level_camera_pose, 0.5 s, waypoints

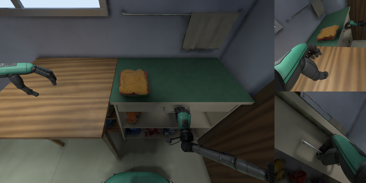R 250 616 378, -1 47 88, -1 -88 47, 0, tips 13 43 122, 18 50 124, 4 47 123, -12 50 119, -28 52 109. L -376 324 304, 25 97 0, -73 20 -65, 60, tips 15 -9 125, 21 -84 125, 4 -84 125, -13 -84 121, -28 -87 109. Base. Head 0 41. Camera 1286, 0 75 66, 100 0 0
R563654345499547588499412547000t500500500i500500500m500500500r500500500l500500500 L406581326525597500427520435060t500500500i500500500m500500500r500500500l500500500 B500500500 E500500

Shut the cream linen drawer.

Rt507529484i501485493m501495497l501499500 L406581326526597500427520435060t500499500l500501500
